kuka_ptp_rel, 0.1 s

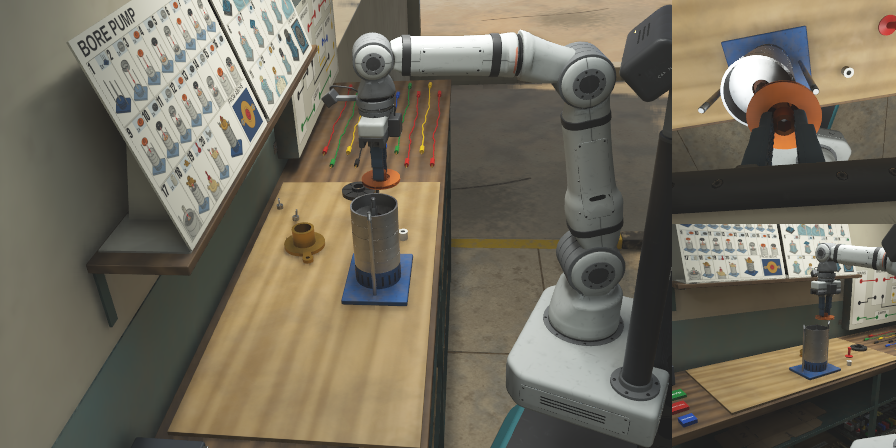R joints -30 2 84 0 94 -167, 421 209 249, 0 -1 -100, 29 -96 1, 18. Torso joints 280. Base. Camera -178 1280 871, 48 -71 -51, -86 -51 -9

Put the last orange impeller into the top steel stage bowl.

PTP_REL {A1 -0.46, A2 0.07, A3 0.83, A4 0.25, A5 -1.19, A6 -0.92}
GRIP(0.5)
